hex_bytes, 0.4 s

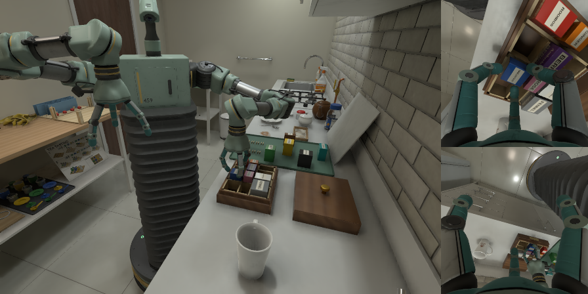R -290 250 603, 0 100 0, 49 0 87, 142, tips 0 -82 146, 71 41 146, -71 41 146. L 66 449 723, 3 100 0, 75 -2 66, 48, tips 0 32 146, 27 -16 146, -28 -16 146. Base. Camera 533, 1 44 90, 100 -1 0

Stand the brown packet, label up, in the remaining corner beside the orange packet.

8037FD80080080080000E800800800800800800800800800888B5074480B7F9A0BBAB8007D47F37C38257E682D8257F3800800800
